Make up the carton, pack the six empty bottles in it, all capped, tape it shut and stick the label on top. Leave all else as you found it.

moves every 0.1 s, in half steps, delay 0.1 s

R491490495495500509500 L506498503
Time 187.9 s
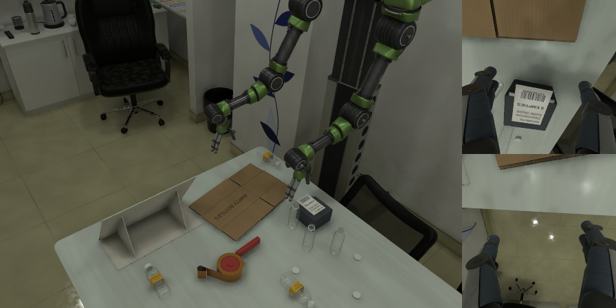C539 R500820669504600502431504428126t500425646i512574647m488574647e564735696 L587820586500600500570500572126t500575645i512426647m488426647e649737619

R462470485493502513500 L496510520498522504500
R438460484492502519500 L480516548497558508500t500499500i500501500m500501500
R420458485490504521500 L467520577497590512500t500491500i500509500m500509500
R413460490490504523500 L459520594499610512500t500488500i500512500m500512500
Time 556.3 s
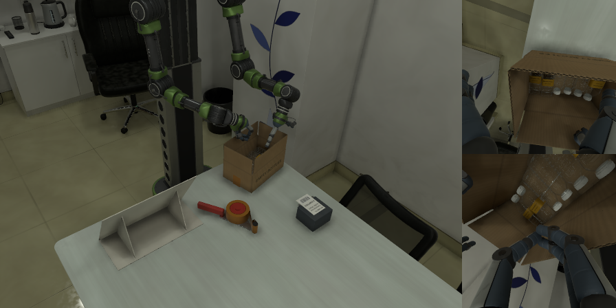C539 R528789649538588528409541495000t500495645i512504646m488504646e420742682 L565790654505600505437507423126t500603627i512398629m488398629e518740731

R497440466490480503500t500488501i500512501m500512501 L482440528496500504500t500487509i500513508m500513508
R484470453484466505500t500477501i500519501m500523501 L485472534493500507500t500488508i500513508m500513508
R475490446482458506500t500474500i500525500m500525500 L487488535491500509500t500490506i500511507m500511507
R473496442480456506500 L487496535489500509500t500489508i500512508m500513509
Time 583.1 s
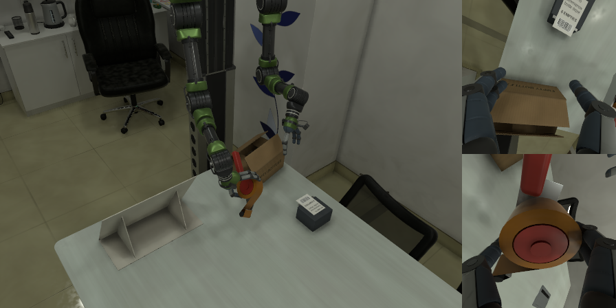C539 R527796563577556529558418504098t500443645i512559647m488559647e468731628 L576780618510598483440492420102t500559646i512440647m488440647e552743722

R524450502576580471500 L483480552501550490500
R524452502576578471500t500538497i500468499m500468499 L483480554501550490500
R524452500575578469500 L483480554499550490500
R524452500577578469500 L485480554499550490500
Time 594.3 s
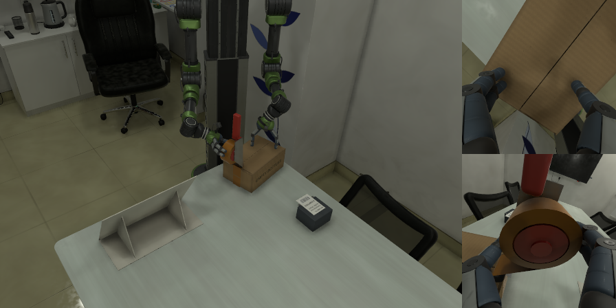C539 R508786612572514432441461430098t500444645i512559647m488559647e453753722 L550811658500597474401503514103t500561646i512439646m488443648e561753756

R530498541489500509500 L504474496514486501500t500501500i500499500m500504501
R528498540485500511500 L511478489528472501500t500502499m500493499
R525496534481500514500 L515488487541460504500t500503499i500498500m500489498
R525496534476500520500 L518494480553448505500
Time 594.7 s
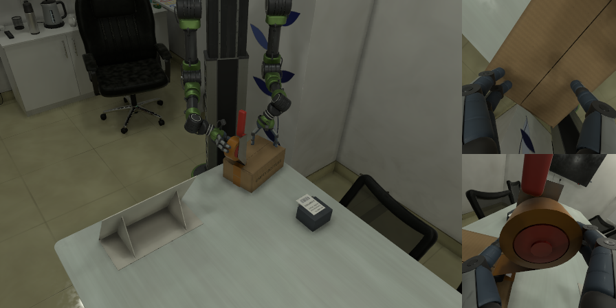C539 R512785618571513431443454432098t500444645i512559647m488559647e453753729 L551808658501599483400502505103t500562646i512439646m488444648e561753750

R527496536470500525500 L520496478561440506500t500503500i500497500m500493499
R532496545463500532500 L523496470565436510500
R539500553455502536500 L525496466566434514500t500503500i500497500m500497500
R544504560450502543500 L527498461564434520500
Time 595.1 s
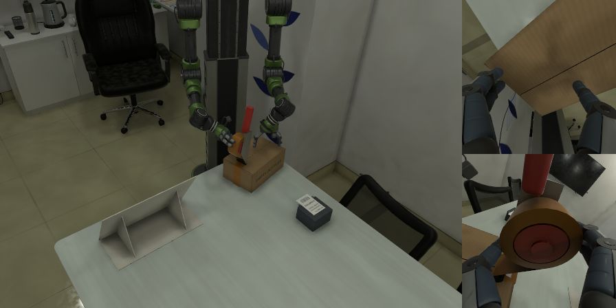C539 R517783623569511429450437441098t500444645i512560647m488560646e451752737 L554808654497599517404502473112t500565645i512436646m488436647e563751733

R548512564444502547500 L528500459563434524500t500502500i500498500m500498500
R550522568441502552500 L528504459557436529500
R553532571437500554500 L529506463551440531500t500501500i500499500m500498500
R549538570439500552500 L525510470541448528500t500501500
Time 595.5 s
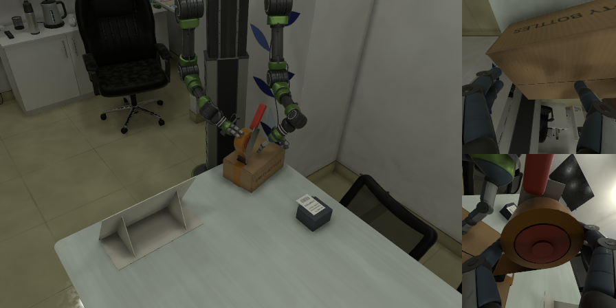C539 R526785633565506424473409469098t500446645i512562646m488562646e443751745 L559808648469583546422505438117t500568645i512433646m488433647e569747716

R544542564442500548500t500534498m500464500 L520514478530458525500
R542544558448500543500 L513516485522470518500
R539546557451500539500 L507518493511482511500
R537544553457498534500 L502518498
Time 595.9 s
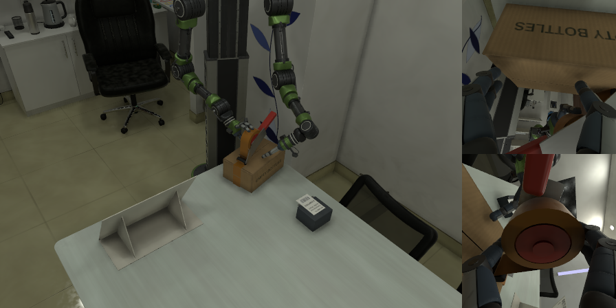C539 R533791642564499423499400501098t500446646i512561646m488562646e437750743 L561810645450571550435507424119t500569645i512433646m488432647e574743708

R530534543468498523500 L500516500
R523522532481500514500 L498512502
R514512521
hold
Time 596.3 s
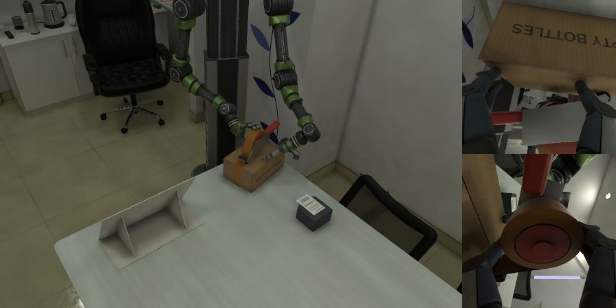C539 R537795648565495424512402517098t500446646i512561646m488561646e436751739 L561811644448570549436506423118t500568645i512433646m488432647e575742708

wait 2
Li500500501
hold
R516502519 L500510504
R542504544502500498500
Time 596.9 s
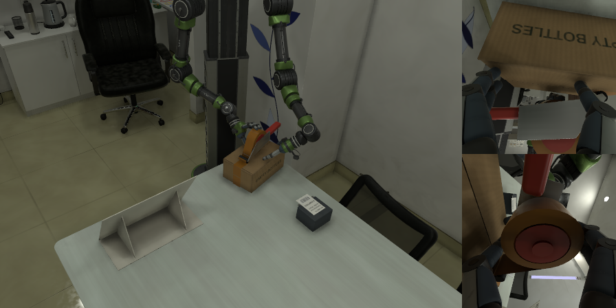C539 R538795649565495424512402517098t500446646i512561646m488561646e436751738 L561811644448570549436506424118t500568646i512432647m488432647e575742707

R565506570500502498500
R578504587 Lt500502500
R581502595
R581502597
